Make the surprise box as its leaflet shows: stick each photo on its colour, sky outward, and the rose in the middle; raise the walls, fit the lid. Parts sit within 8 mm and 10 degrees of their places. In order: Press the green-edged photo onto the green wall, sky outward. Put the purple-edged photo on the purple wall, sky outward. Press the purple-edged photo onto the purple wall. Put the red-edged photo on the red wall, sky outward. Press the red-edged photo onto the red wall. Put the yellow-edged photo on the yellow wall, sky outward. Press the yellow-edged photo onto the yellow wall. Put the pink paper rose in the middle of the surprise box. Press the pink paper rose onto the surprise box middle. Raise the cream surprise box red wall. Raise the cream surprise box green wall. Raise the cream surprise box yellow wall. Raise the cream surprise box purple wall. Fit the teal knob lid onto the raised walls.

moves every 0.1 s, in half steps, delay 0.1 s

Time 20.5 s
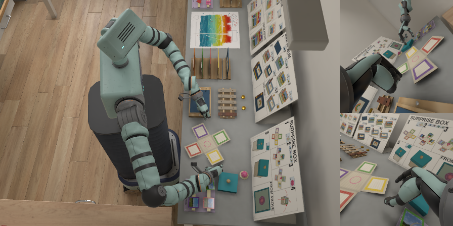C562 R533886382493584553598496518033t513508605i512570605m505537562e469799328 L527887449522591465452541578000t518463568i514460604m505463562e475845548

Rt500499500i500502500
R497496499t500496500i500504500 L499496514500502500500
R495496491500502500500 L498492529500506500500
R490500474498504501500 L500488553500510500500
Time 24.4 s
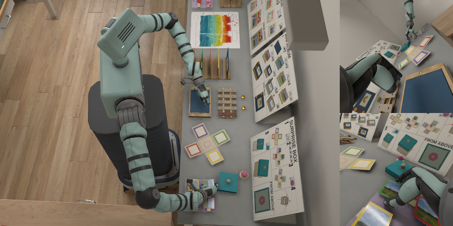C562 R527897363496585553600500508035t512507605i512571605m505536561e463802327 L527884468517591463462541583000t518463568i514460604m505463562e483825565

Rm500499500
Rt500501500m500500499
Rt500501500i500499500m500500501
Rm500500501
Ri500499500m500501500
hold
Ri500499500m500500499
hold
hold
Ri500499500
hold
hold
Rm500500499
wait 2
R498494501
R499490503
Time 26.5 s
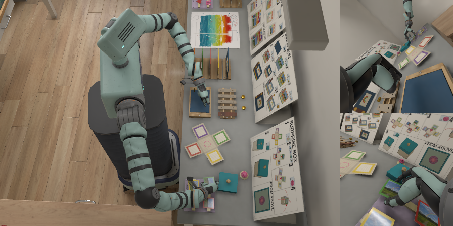C562 R528891368495585553599499510034t512507605i513570605m505537560e464799326 L527884468517591463462541583000t518463568i514460604m505463562e483825565

R530466602502484495500
R535474616502482495500
R538484621501480493500
R536494622501480493500 L498498501
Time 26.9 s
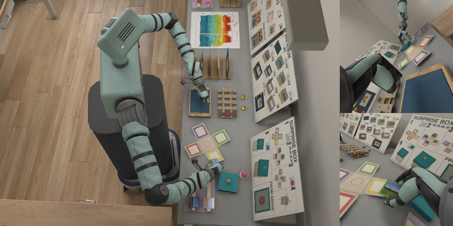C562 R535887389492585552598496521034t512507605i513570605m505537560e471800328 L527884468517591463462541583000t518463568i514460604m505463562e483825565

R535502620503482494500
R534508618503482494500
R530518607502484495500
R526524591502486495500
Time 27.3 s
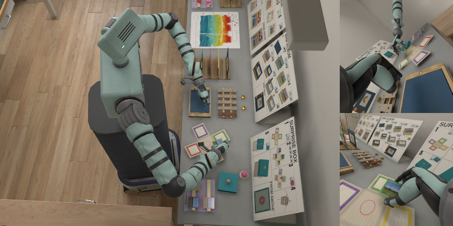C562 R543889415489584553593491535034t512507605i513570605m505537560e487809338 L527884468517591463462541583000t518463568i514460604m505463562e483825564

R515528560500490496500
R508528530
R501518511
R498510501
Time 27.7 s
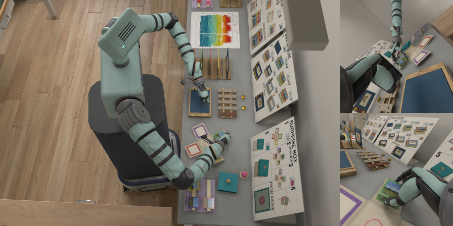C562 R546895426487584552591489541034t512507605i513570605m505537560e495817347 L527884468517591463462541583000t518463568i514460604m505463562e483825565

hold
hold
hold
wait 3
R497498499
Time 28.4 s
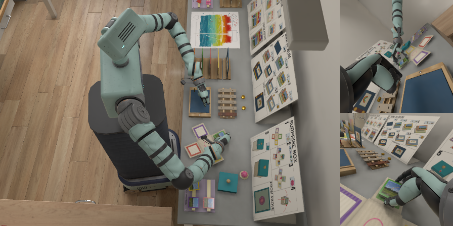C562 R546896426487584552591489540034t512507605i513570605m505537560e495818348 L527884468517591463462541583000t518463568i514460604m505463562e483825565

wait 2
R498496501
hold
Ri500501500m500500501
Rt500498500i500503500
Rt500497500i500504500m500500502
hold
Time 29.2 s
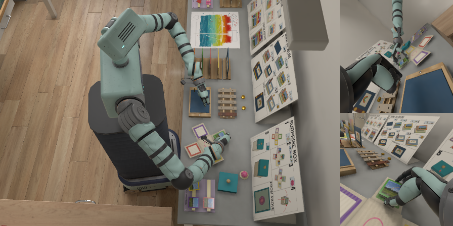C562 R546896426487584552591489540035t512507605i512571605m505537561e495818348 L527884468517591463462541583000t518463568i514460604m505463562e483825565

hold
R498496501
R498490501
R495482496499500498500
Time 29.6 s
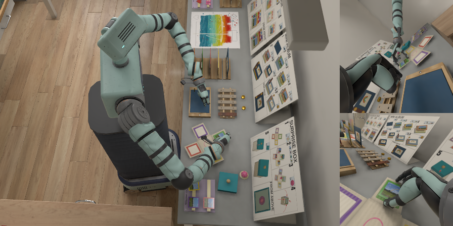C562 R546896426487584552591489540038t512504605i512574605m505537562e495818348 L527884468517591463462541583000t518463568i514460604m505463562e483825565

R486470478491504496500
R475462455479510496500 L499498498
R460464424467516493500e457450448 L503500485500498500500
R448470403457522489500e445450446 L513504465500494500500
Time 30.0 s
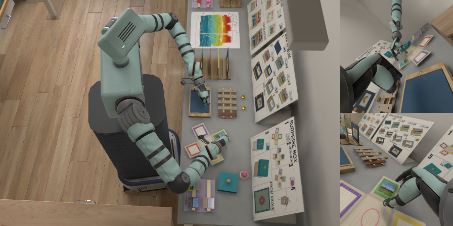C562 R541889415494592539593491535039t512504605i512574605m505537562e488810339 L528884467517591463462541583000t518463568i514460604m505463562e483826563

R443476394452524488500 L525510438500492500500
R444484392449524492500 L537514415500488500500
R446492391449524494500 L542514403500486500500
R446498391448524497500 L544516398500486500500
